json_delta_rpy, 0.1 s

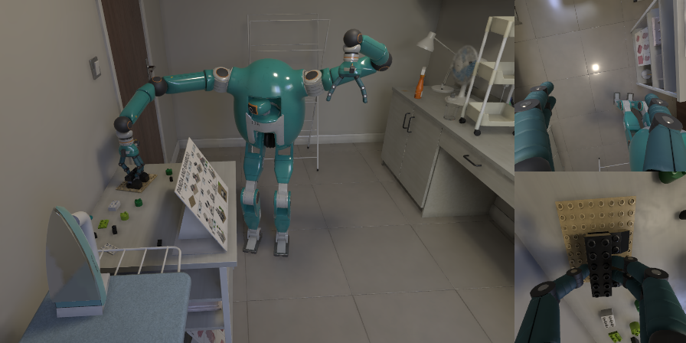R 534 -549 814, 2 2 -100, 7 100 2, 25, tips 0 -22 144, 12 21 145, -12 21 146. L 358 380 1150, 22 0 -98, 0 -100 0, 126, tips 0 75 145, 12 -74 147, -12 -74 147. Base. Camera 1831 260 1618, -86 -15 -49, -17 99 -1

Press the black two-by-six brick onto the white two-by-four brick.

{"right": {"position": {"x": 0.3, "y": -0.3, "z": 0.7}, "grip": 0.08}}
